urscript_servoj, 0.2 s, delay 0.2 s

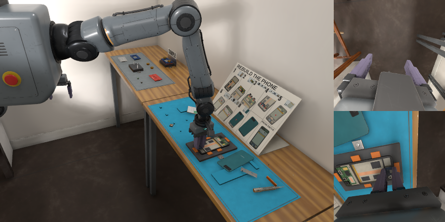R joints 28 113 -113 98 -7 12 64, -4 -680 853, 0 0 -100, -27 96 0, 18. L joints 22 -7 -41 87 27 -110 15, 463 -23 890, 0 0 -100, 0 -100 0, 94. Torso joints 475. Base. Camera -787 -368 1572, 82 -17 -55, -18 -98 3
servoj([0.4951, 1.9748, -1.9696, 1.7124, -0.1240, 0.2135, 1.1178]) # right
rq_move(208) # right
servoj([0.3760, -0.1244, -0.7078, 1.5156, 0.4628, -1.9157, 0.2644]) # left
rq_move(0) # left
set_torso([0.475])
set_base([0.000, 0.000, 0.0000])

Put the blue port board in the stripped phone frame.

servoj([0.4954, 1.9720, -1.9701, 1.7106, -0.1247, 0.2121, 1.1187]) # right
rq_move(167) # right
servoj([0.3761, -0.1240, -0.7079, 1.5166, 0.4627, -1.9167, 0.2644]) # left
